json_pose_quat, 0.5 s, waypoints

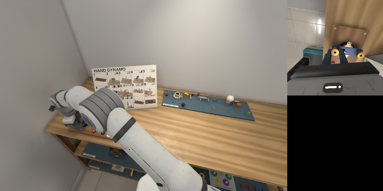R 324 640 66, 0 0 -100, 97 25 0, 24. Base. Camera 3 169 730, 69 16 -71, 23 -97 0
{"arm": {"position": [0.324, 0.640, 0.066], "rotation": [0.001, 0.611, 0.792, 0.001], "gripper": 0.024}, "base": [0.000, 0.000, 0.000]}

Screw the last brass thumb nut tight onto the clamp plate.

{"arm": {"rotation": [-0.001, 0.951, 0.310, 0.003], "gripper": 0.000}, "base": [0.001, 0.000, 0.000]}
